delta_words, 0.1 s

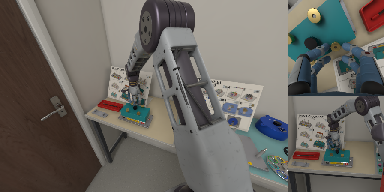R -73 442 595, 0 100 0, -61 0 79, 30, tips 18 -23 147, 18 23 147, -18 22 146, -18 -22 146. Base. Head -18 33. Camera 541, 0 54 84, 100 0 0

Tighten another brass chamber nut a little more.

R left 5 away 4 ccw 23 close 7t500504500i500496500m500496500r500504500 B500500500 E501500
